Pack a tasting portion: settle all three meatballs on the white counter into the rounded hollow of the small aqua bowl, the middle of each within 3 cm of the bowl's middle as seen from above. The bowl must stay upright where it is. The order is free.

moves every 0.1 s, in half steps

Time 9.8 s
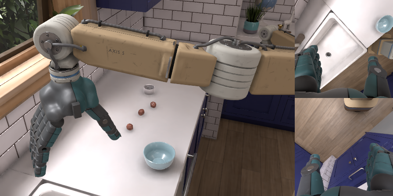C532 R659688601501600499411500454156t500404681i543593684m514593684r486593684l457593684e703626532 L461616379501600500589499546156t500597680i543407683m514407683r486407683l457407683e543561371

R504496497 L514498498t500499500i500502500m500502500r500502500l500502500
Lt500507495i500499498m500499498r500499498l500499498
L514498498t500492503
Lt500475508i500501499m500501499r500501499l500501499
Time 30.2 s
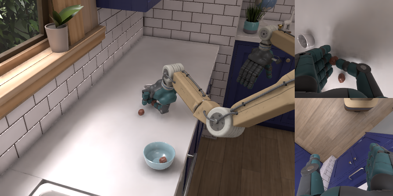C532 R659688602501600499411500454156t500404681i543593684m514593684r486593684l457593684e703627531 L517693533479591536547541422015t500489665i543448684m514448684r486448684l457448684e570643436

L508414469502484500500
L506426439500480502500
L507450414500476502500
L506474398502472500500
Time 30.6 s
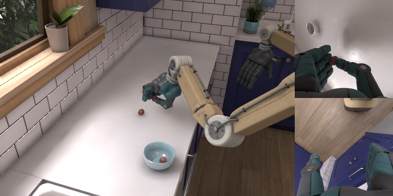C532 R659688601501600499411500454156t500404681i543593684m514593684r486593684l457593684e703627531 L517679519472590533558543431014t500489665i543448684m514448684r486448684l457448684e567644425

L508488392502470500500
L508496392500468500500
L508496392500466500500
L508494394500466502500t500496498
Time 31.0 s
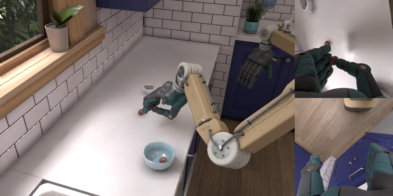C532 R659688601501600499411500454156t500404681i543593684m514593684r486593684l457593684e703626531 L519679496464589527573545448014t500489665i543449684m514449684r486449684l457449684e565646405

L508494392500466502500
L506496392500468500500
L503496391500468500500t500496497
L503494391498468502500
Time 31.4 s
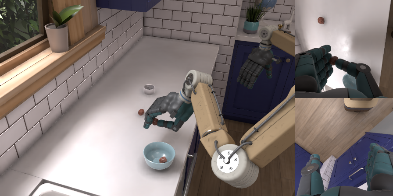C532 R659688601501600499411500454156t500404681i543593684m514593684r486593684l457593684e703626531 L519678473458589518582546467013t500487664i543449684m514448684r486449684l457449684e563640384

L504494393498472502500
L502496399500476502500
L503500405500478500500
L503506421498484500500
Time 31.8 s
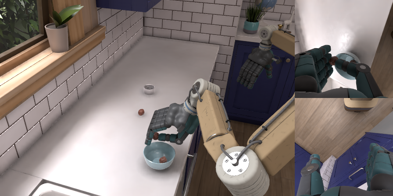C532 R659688601501600499411500454156t500404681i543593684m514593684r486593684l457593684e703626531 L520678452454588511586547482013t500487664i543449684m514449684r486449684l457449684e560626365

L502512439498490500500
L501518464500492500500
L502518482
L503510494498498500500
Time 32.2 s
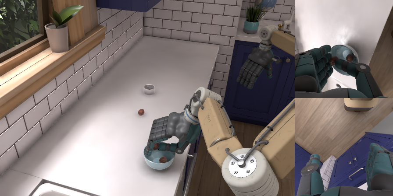C532 R659688601501600499411500454156t500404681i543593684m514593684r486593684l457593684e703626532 L519683446453588508587547486012t500487664i543449684m514449684r486449684l457449684e561621358

hold
hold
hold
L502496498t500501501i500495500m500495500r500495500l500495500
hold
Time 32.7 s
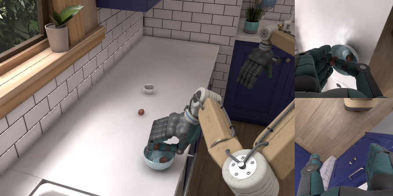C532 R659688601501600499411500454156t500404681i543593684m514593684r486593684l457593684e703626531 L519683445453588508587547486013t500487664i543448684m514448684r486448684l457448684e562622358

Lt500502501i500495500m500495500r500495500l500495500
Lt500501501i500495500m500495500r500495500l500495500
Li500495500m500495500r500495500l500495500
Lt500499500i500495500m500495500r500495500l500495500
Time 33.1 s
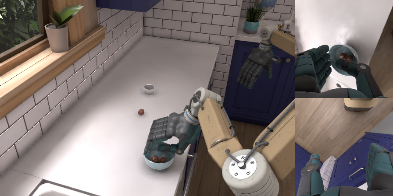C532 R659688601501600499411500454156t500404681i543593684m514593684r486593684l457593684e703626531 L519683445453588508587547486020t500488665i543442684m514442684r486442684l457442684e562622358

Li500495500m500495500r500495500l500495500
Li500495500m500495500r500495500l500495500
Li500495500m500495500r500495500l500495500
Li500495500m500495500r500495500l500495500
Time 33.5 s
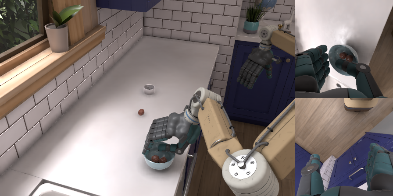C532 R659688601501600499411500454156t500404681i543593684m514593684r486593684l457593684e703626531 L519683445453588508587547486026t500487665i543436684m514436684r486436684l457436684e562622358

Li500496500m500496500r500496500l500496500
Li500496500m500496500r500496500l500496500
L502494500i500498500m500498500r500498500l500498500
L501480506500502500500
L498468518500506500500
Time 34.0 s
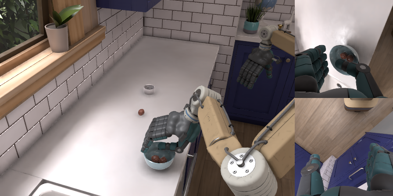C532 R659688601501600499411500454156t500404681i543593684m514593684r486593684l457593684e703626531 L519681447453588508587547485029t500487664i543432684m514432684r486432684l457432684e561621359

L490470548500514498500
L484480575500522498500
L480490592500526498500
L479498596500530498500
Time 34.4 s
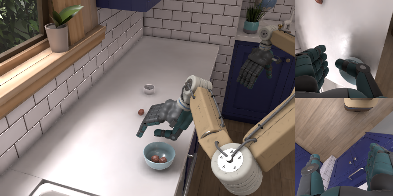C532 R659688602501600499411500454156t500404681i543593684m514593684r486593684l457593684e703626531 L515678464457589515584545470029t500487664i543432684m514432684r486432684l457432684e559628370

L479502596500534498500
L480504592500534500500
L480504592500536500500
L480502592500536498500
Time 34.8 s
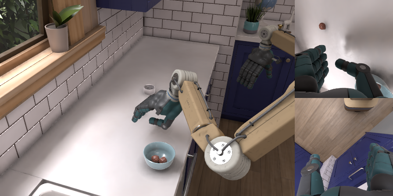C532 R659688601501600499411500454156t500404681i543593684m514593684r486593684l457593684e703626531 L510680484465590525574543448029t500487664i543432684m514432684r486432684l457432684e559637388

L478502594500534498500
L477504596500532500500
L480504590500528500500
L483502581500524500500
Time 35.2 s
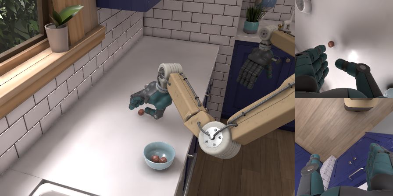C532 R659688602501600499411500454156t500404681i543593684m514593684r486593684l457593684e703627531 L506682503472591530563541434029t500487664i543432684m514432684r486432684l457432684e558639409

L485500569500518502500
L489500552502512502500
L493498535502508502500
L495498523
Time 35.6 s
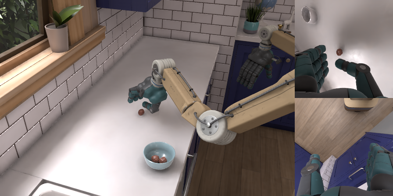C532 R659688602501600499411500454156t500404681i543593684m514593684r486593684l457593684e703627531 L503682516476591533554541427029t500487664i543432684m514432684r486432684l457432684e559637422

hold
L502496500500500500500
L502496498
hold
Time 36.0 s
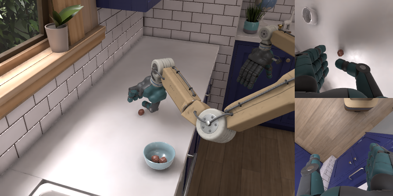C532 R659688601501600499411500454156t500404681i543593684m514593684r486593684l457593684e703627531 L502683517476591533554541427029t500487664i543432684m514432684r486432684l457432684e559637423

hold
L504508497
L504522497
L502540500
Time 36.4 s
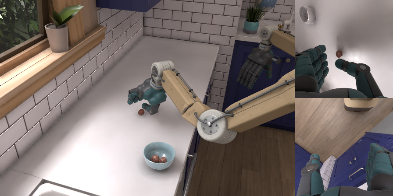C532 R659688601501600499411500454156t500404681i543593684m514593684r486593684l457593684e703627531 L502686517476591533554541427029t500487664i543432684m514432684r486432684l457432684e560638423

L502550500
L504550499
L504540497
L504526497500500502500
